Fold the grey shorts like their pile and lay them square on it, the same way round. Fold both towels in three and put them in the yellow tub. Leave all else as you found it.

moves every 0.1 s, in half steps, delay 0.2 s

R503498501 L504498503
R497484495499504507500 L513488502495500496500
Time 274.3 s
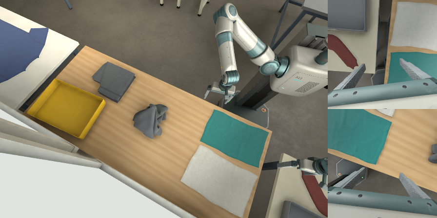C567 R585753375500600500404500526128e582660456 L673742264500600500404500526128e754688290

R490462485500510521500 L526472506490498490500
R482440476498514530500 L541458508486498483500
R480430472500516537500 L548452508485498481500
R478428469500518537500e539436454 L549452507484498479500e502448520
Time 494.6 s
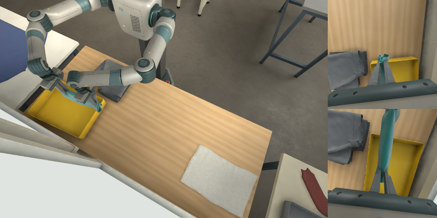C567 R337743386500600500463500407012e313680470 L387743367500600500462500407012e470673380

B508462500
B507466500
B506470500
B505475500
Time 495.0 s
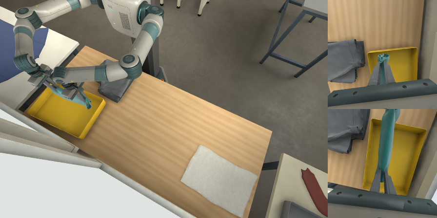C567 R320743392500600500463500407012e297680475 L371743372500600500462500407012e454673385

B504479500
B503484500
B502488500
B502493500
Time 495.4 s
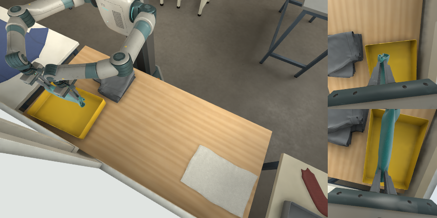C567 R310744395500600500463500407012e288680478 L360743375500600500462500407012e445673388

hold
hold
hold
hold
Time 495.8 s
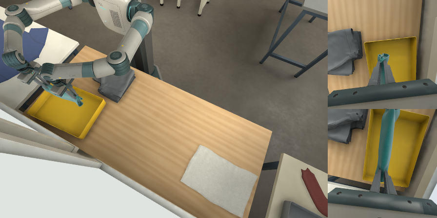C567 R308744395500600500463500407012e287680478 L358743376500600500462500407012e443673389

hold
hold
R493512492 L493512492
R487528484 L486528483
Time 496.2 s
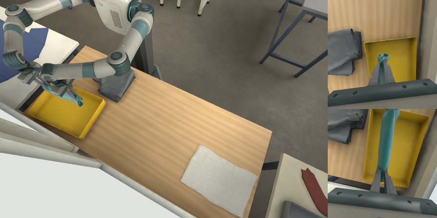C567 R308743395500600500463500407012e287680478 L359743376500600500462500407012e443673389

R480540477 L479540475500500500500
R477544474 L477544471
R475542475 L476542472
R478540476498502501500 L477540474
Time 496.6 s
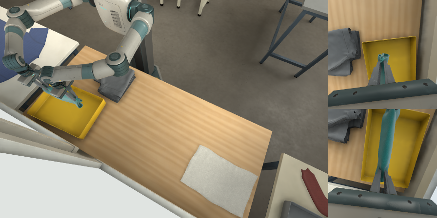C567 R306748392500600500463500407012e289683476 L356748372500600500462500407012e439677390

R478540476 L478540476
R478540476 L478540473498500501500
R477542474 L478542473
R479542475 L478542473
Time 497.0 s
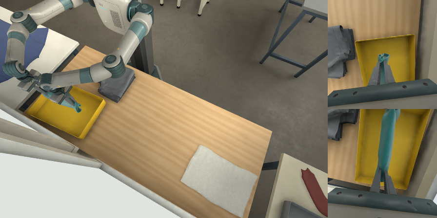C567 R301756388501600500462500408012e292688473 L352756368500600500462500407012e433682391

R483542482 L484542479
R492542489 L491544487
R494544494 L496544493
R497542495 L498544496e475528509
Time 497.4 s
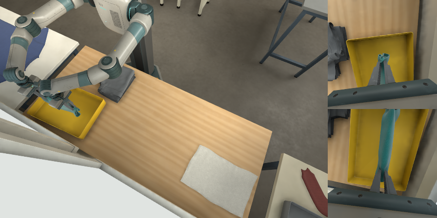C567 R298764383501600500462500408012e295692469 L348764363500600500462500408012e427688393

R499544494e524524482 L500544496500500500500
R500544496 L500542496
R501538502 L503538501
R504534511 L505534509
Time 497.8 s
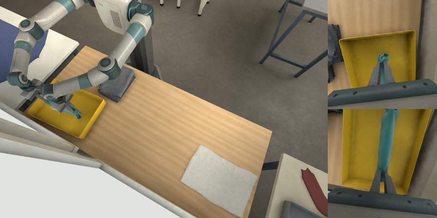C567 R297772382500600500462500408012e298696468 L347772362500600500462500408012e425692394

R507530517 L506530515
R509528520500500500500 L508528519
R511526524 L511526524
R513524527 L513524527
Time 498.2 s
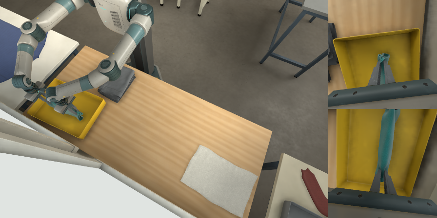C567 R297778383500600500462500408012e296699469 L347778363500600500461500408012e426695394

R515522531 L515522531
R514520534 L515520533
R515520535 L516520534
R514520534 L515520533
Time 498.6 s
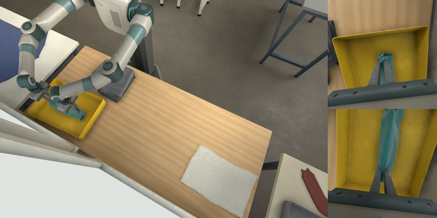C567 R299782387500600500461500408012e293702473 L349782367500600500461500408012e430697393

R512522526 L512524526
R509524516 L509526516
R505528504e513516491 L505528504
R500528496e519514485 L500528496
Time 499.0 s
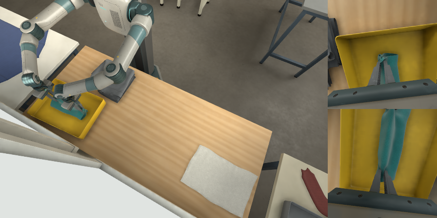C567 R301786392500600500461500408012e290704476 L351786372500600500461500408012e432699392

R497528490 L497528490
R495526491 L499526489
R499520494 L499518494
hold
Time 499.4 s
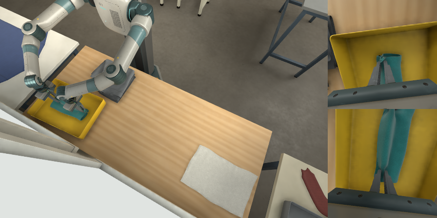C567 R301792391501600500461500408012e292706475 L351792371500600501462501408012e431703393

L502504499
hold
hold
R501506502500500500509 L503502501500500500509
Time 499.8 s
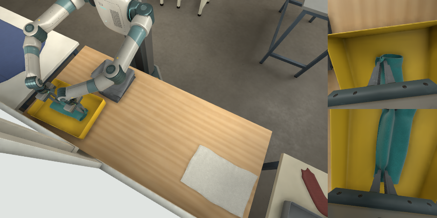C567 R301792391500600500461500408012e293707474 L351793371500600500461500408012e430704393

hold
R499506503500500500510 L503502501500500500510
R501506502500500500508 L503502501499500498508
R500506504500500500509 L501500502499500498509
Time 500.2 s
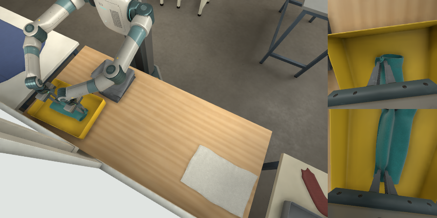C567 R301793390501600500462500408024e293707474 L351793370500600500461500408024e430704393

hold
hold
hold
R502504504501500502512 L503500501500500500511
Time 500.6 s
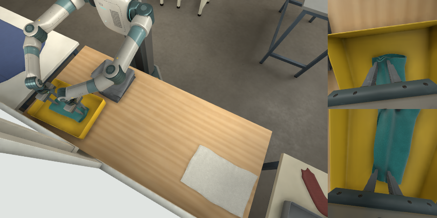C567 R301793390501600500462500408032e293707474 L351793371500600500461500408033e430704394

hold
R502504504500500500511 L503500501500500500511
hold
hold
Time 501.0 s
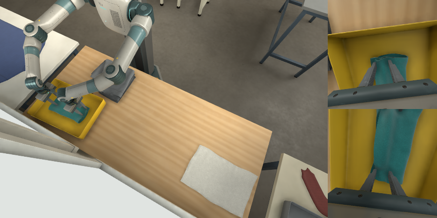C567 R301793390500600500462500408054e293707474 L351793370500600500461500408054e430704394

hold
R502482504 L501478502e496486500
R502460504 L501456502e501472497
R501440502 L501436502e502462495
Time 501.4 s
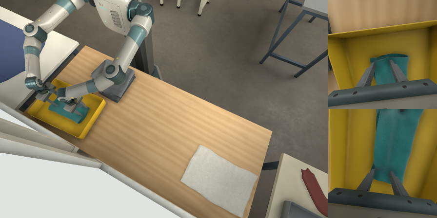C567 R301792390501600500462500408055e293707474 L351792370500600500461500408055e430703393

R502430504 L502428504e504462495
R506418511498504501500 L504418507500502500500e509458495
R511410519500506500500 L507410508500506500500e511456494
R512402523500508500500 L508404511500506500500
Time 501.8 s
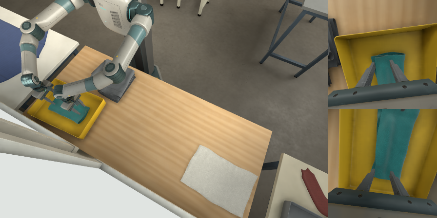C567 R301782391500600500461500408055e290701475 L351782371500600500461500408055e432696392

R513402525 L509402513500508500500
R513402525500506500500 L509402513500508500500e510448497
R513406525500506500500 L510408510500508500500e504448498
R511434519503506501500 L507434508
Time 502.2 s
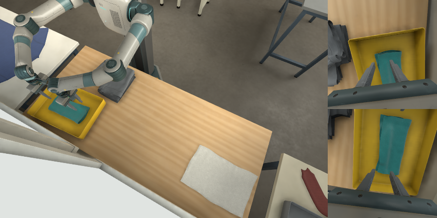C567 R303765394500600499458499409055e286692479 L352765372500600499457499410055e435687390

R506464511
L502490504
hold
hold
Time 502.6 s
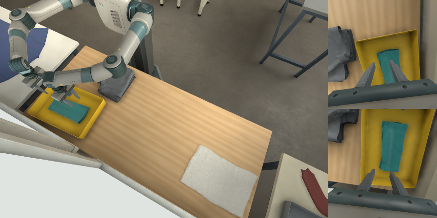C567 R304757397500600500455500411055e285688480 L353757373500600499455500411055e436681390

hold
hold
L502496504
R502498504
